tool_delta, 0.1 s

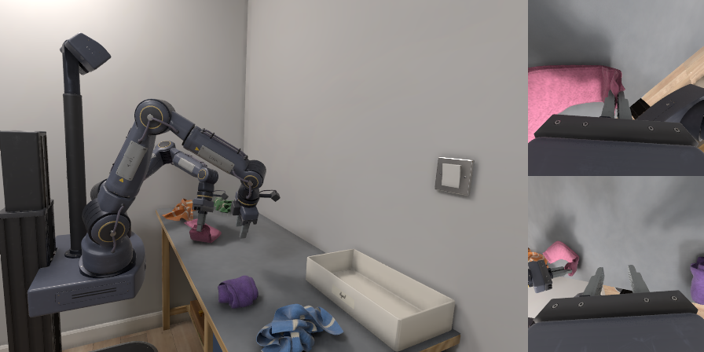R -63 321 971, -17 88 44, 32 47 -82, 44. L -249 407 1215, -8 95 -30, -25 -31 -92, 5. Base. Camera 1231, 1 14 99, 100 -4 0

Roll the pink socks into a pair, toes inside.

R500500500 L500487489484500500495 B500500500
